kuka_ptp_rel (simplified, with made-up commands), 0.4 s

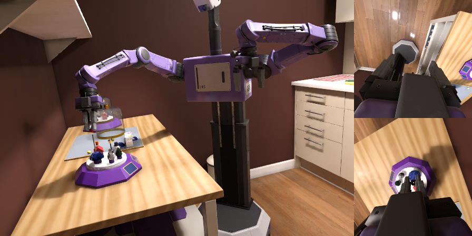R joints 118 12 9 43 18 -68 -20, 732 -287 214, 32 19 -93, 50 -86 0, 16. L joints 149 68 57 128 79 119 -120, 361 250 303, 0 0 -100, 71 -71 0, 94. Torso joints 759. Base. Camera 1391 497 459, -84 -49 -24, -48 87 -10

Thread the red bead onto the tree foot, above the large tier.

R: PTP_REL {A1 -0.05, A2 0.01, A3 -0.01, A4 0.21, A5 -0.09, A6 0.29, A7 -0.12}
R: GRIP(0.0)
